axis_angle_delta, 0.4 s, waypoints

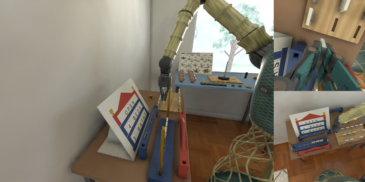R 598 -252 122, -2 -1 -100, -99 16 1, 7. Camera 671 581 515, 13 -91 -39, -99 -13 -2

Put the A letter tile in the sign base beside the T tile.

position: 6.1 12.5 3.2; rotation: 0.88 -0.47 0.11 0.2; gripper: 0.0
